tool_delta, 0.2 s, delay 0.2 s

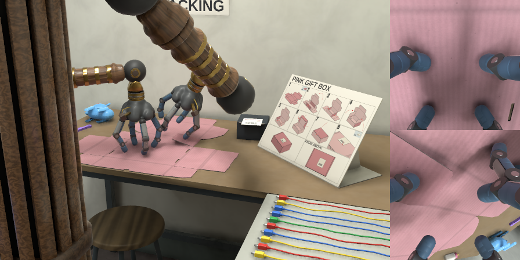R -95 552 1728, -48 84 25, -74 -54 40, 108, tips 0 -74 181, 53 -1 179, 0 54 179, -54 0 179. L -216 605 1622, 1 100 0, -91 0 -42, 91, tips 0 55 179, 55 0 179, 1 -55 179, -54 0 178. Base. Camera 626, 0 32 95, 100 1 0

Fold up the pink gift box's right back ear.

R500500505500500500484t500517498i503502501m500500500r500500500 L501500512500500500502t500501501i503497502m498499501r494497502 B500500500
